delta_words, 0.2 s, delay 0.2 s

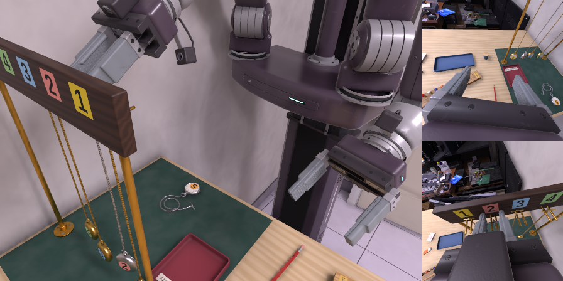R -150 129 321, -54 53 -66, -77 0 64, 29. L 169 323 295, -71 53 -46, -53 3 85, 94. Camera 551, 0 55 83, 100 0 0

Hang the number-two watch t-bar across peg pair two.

R right 1 near 1 tipaway 0 open 15 L right 0
